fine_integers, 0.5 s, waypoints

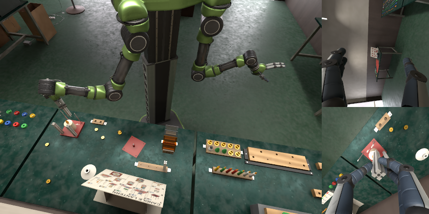R 3 -728 304, 0 1 -100, 95 32 0, 12, tips 0 -14 145, 12 15 146, -12 15 146. L 339 663 412, 49 86 -14, -7 -12 -99, 126, tips 0 75 145, 12 -74 147, -12 -74 147. Base. Camera 818 -401 1176, -53 24 -81, 38 92 3
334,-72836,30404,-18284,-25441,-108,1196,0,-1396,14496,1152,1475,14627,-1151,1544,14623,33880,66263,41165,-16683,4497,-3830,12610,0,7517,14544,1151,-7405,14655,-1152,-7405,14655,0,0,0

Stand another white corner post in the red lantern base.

-7378,-79394,30952,-19470,-24550,5,0,0,-622,14214,1151,907,14423,-1151,883,14374,33888,66277,41151,-16703,4490,-3826,12610,0,7519,14543,1151,-7410,14652,-1152,-7410,14652,0,-18,1
